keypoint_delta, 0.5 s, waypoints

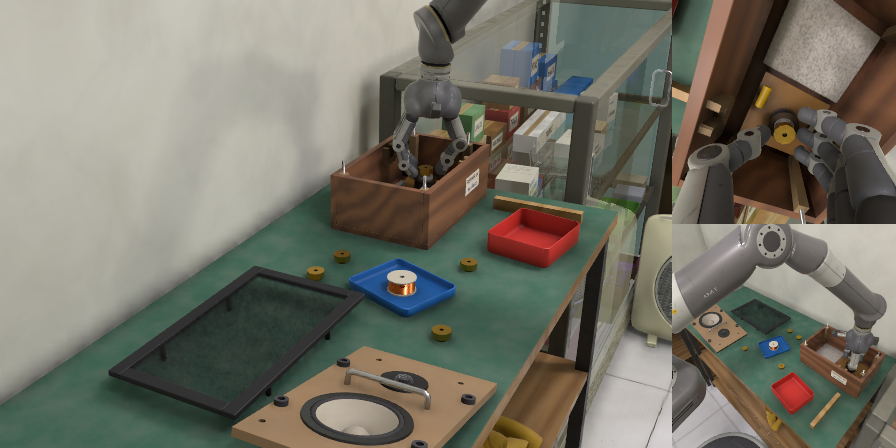R 176 603 1628, -5 100 0, -100 -5 8, 35, tips 0 -30 176, 30 26 177, 0 28 178, -30 26 178. Base. Camera 683, 0 41 91, 100 1 0

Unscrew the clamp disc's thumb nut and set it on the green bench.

R496500492475499461539499562t500500500i500501500m500500500r500502500 B500500500
